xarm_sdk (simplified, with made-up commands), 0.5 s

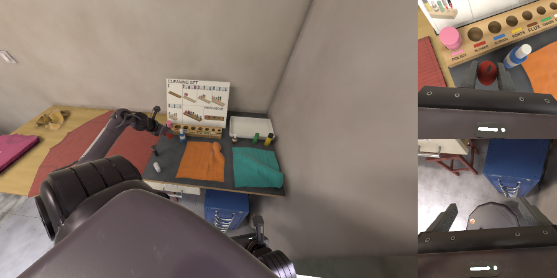R 242 27 46, 21 52 -83, 73 -65 -22, 110. L 426 597 90, 63 4 -78, 7 -100 1, 32. Base. Head 38 48. Camera 113 53 669, 52 41 -75, 62 -79 0
right.set_servo_cartesian([242.2, 27.2, 46.1, -164.9, -30.7, 40.5])
right.set_gripper_position(850)
left.set_servo_cartesian([425.6, 596.9, 90.3, 179.6, -38.9, 4.3])
left.set_gripper_position(249)
base.move(0.0, 0.0, 0.0)
head.move(38.2, 48.2)

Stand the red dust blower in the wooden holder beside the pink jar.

right.set_servo_cartesian([242.8, 26.6, 45.9, -164.8, -30.7, 40.4])
left.set_servo_cartesian([521.8, 634.9, 90.3, 180.3, -39.0, -4.5])
left.set_gripper_position(237)
base.move(-0.1, 0.2, 0.0)
